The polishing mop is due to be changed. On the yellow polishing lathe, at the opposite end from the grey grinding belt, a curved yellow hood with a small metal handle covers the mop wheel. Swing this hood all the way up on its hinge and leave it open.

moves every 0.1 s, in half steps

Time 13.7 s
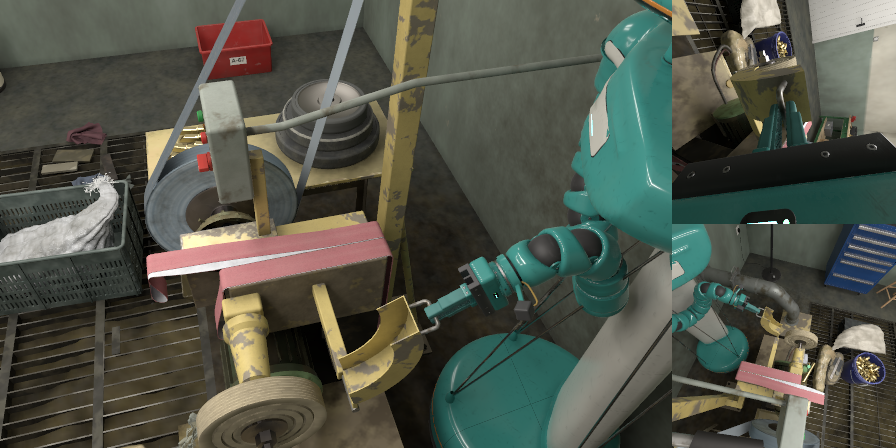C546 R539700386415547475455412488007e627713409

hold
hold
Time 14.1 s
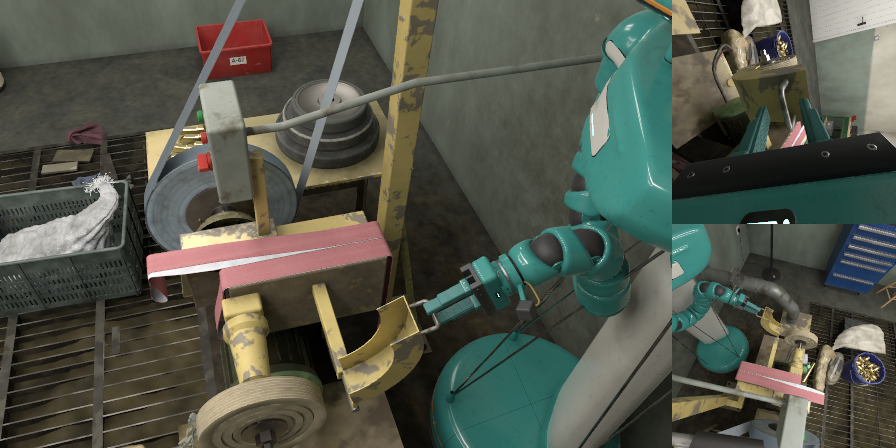C546 R540700386415547476454412488040e628713408

R500500500502500501540
R500500500500500500540
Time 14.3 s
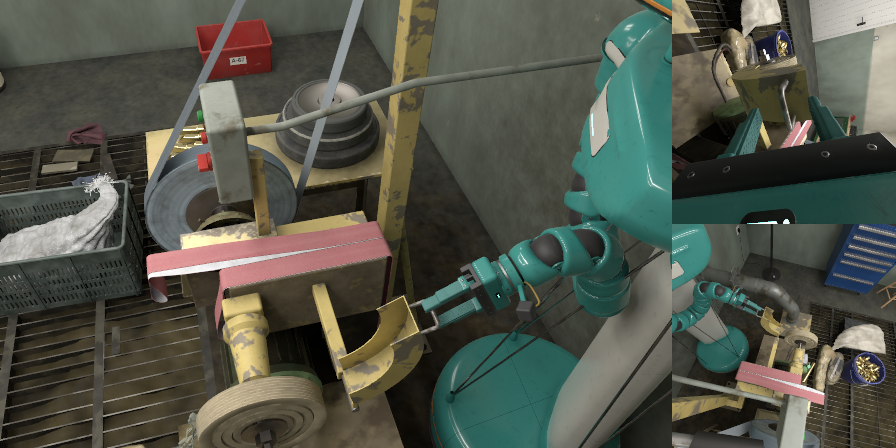C546 R540700386415547476455412488072e628713408

R500500500500500500540
R500500500500500500530
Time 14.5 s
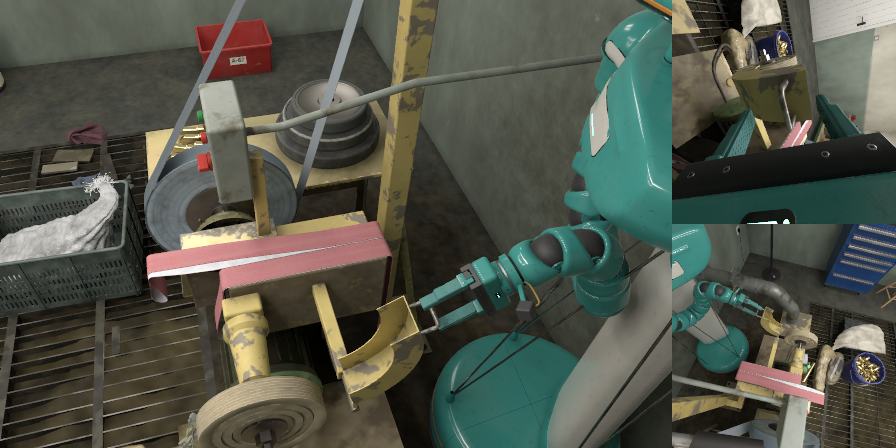C546 R540700386415547476455412488080e628713408

hold
hold
